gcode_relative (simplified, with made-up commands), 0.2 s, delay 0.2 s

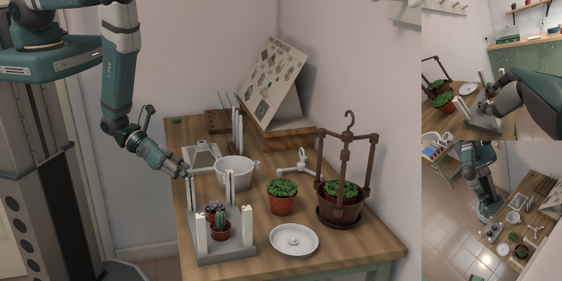R 524 -54 159, 69 42 -59, 53 -85 1, 17, tips 15 25 124, 15 70 126, 6 43 74. Base. Camera 940 -798 652, -37 82 -43, 92 39 -5

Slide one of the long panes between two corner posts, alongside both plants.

G91 G1 X0.0 Y0.0 Z0.0 A0.0 B0.0 C0.0 S91.3
M100 (thumb) 1.1 -12.7 -2.0
M100 (index) 1.9 11.0 -2.8
M100 (middle) 0.0 48.8 19.5
